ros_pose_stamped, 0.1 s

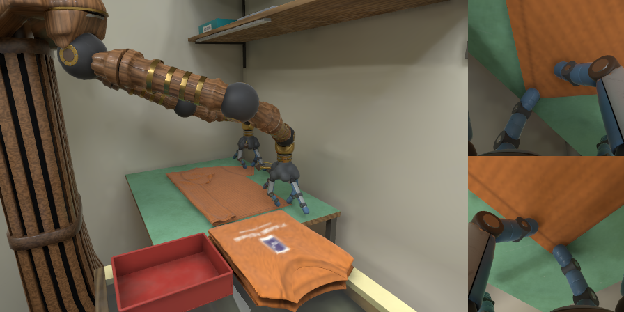R 761 -245 840, 0 0 -100, 100 3 0, 35, tips 0 -27 179, 144 0 160, 0 27 178, -145 0 158. L 872 266 840, 0 0 -100, -98 -17 0, 35, tips 0 28 179, 140 0 163, 0 -27 179, -144 0 159. Base. Camera 88 -1196 1377, 41 87 -28, 90 -43 -3
right_pose: {position: {x: 0.7610, y: -0.2451, z: 0.8395}, orientation: {x: -0.697, y: -0.717, z: 0.000, w: 0.002}}
right_gripper: {position: 0.0352}
right_thumb: {thumb_x: 0.0000, thumb_y: -0.0274, thumb_z: 0.1785}
right_index: {index_x: 0.1436, index_y: 0.0000, index_z: 0.1597}
right_middle: {middle_x: -0.0001, middle_y: 0.0275, middle_z: 0.1785}
right_ring: {ring_x: -0.1451, ring_y: 0.0000, ring_z: 0.1584}
left_pose: {position: {x: 0.8721, y: 0.2661, z: 0.8400}, orientation: {x: 0.766, y: -0.643, z: -0.001, w: 0.000}}
left_gripper: {position: 0.0354}
left_thumb: {thumb_x: 0.0000, thumb_y: 0.0279, thumb_z: 0.1792}
left_index: {index_x: 0.1400, index_y: 0.0000, index_z: 0.1628}
left_middle: {middle_x: -0.0004, middle_y: -0.0270, middle_z: 0.1789}
left_ring: {ring_x: -0.1440, ring_y: 0.0000, ring_z: 0.1595}
base: {forward: 0.0000, left: 0.0000, turn_left: 0.000}

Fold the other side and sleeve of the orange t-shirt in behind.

right_pose: {position: {x: 0.7613, y: -0.2454, z: 0.8388}, orientation: {x: -0.697, y: -0.717, z: 0.000, w: 0.001}}
right_gripper: {position: 0.0358}
right_thumb: {thumb_x: 0.0000, thumb_y: -0.0277, thumb_z: 0.1787}
right_index: {index_x: 0.1467, index_y: 0.0000, index_z: 0.1568}
right_middle: {middle_x: -0.0001, middle_y: 0.0282, middle_z: 0.1786}
right_ring: {ring_x: -0.1466, ring_y: 0.0000, ring_z: 0.1577}
left_pose: {position: {x: 0.8724, y: 0.2654, z: 0.8387}, orientation: {x: 0.766, y: -0.643, z: 0.000, w: 0.000}}
left_gripper: {position: 0.0356}
left_index: {index_x: 0.1456, index_y: 0.0000, index_z: 0.1571}
left_middle: {middle_x: 0.0005, middle_y: -0.0280, middle_z: 0.1789}
left_ring: {ring_x: -0.1465, ring_y: 0.0000, ring_z: 0.1570}
base: {forward: 0.0001, left: 0.0002, turn_left: 0.000}
